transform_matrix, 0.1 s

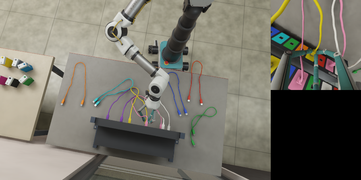R 678 -261 86, 59 -12 -80, 16 99 -4, 7, tips 0 -19 198, 6 3 198, -3 3 197. Base. Camera 713 -331 1218, -20 -1 -98, -3 100 0
matrix: -0.789 0.156 0.594 0.678 0.102 0.987 -0.123 -0.261 -0.605 -0.037 -0.795 0.086; gripper: 0.007; thumb: 0.000 -0.019 0.198; index: 0.006 0.003 0.198; middle: -0.003 0.003 0.197
base: 0.000 0.000 0.000

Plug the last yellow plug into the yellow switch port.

matrix: -0.789 0.156 0.595 0.688 0.103 0.987 -0.123 -0.263 -0.606 -0.036 -0.795 0.087; gripper: 0.008; thumb: 0.000 0.002 0.190; index: -0.004 -0.014 0.190; middle: 0.005 -0.014 0.190
